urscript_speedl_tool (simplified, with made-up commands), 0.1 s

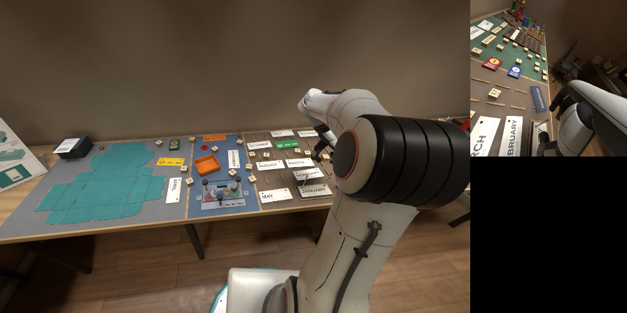R 392 534 511, -1 100 0, 95 1 -30, 34, tips 22 28 162, 22 105 163, 9 62 105, -14 57 94, -30 56 85. Base. Camera 1433, 0 69 72, 100 0 0

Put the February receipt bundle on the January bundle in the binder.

speedl(in_tool([0.060, 0.011, 0.005, 0.04, 0.02, -1.41]), a=5)
rq_move(192)
set_thumb([0.000, 0.000, 0.000])
set_index([0.000, 0.000, 0.000])
set_middle([0.000, 0.000, 0.000])
set_ring([0.000, 0.000, 0.000])
set_little([0.000, 0.000, 0.000])
set_base([0.000, 0.000, 0.00])
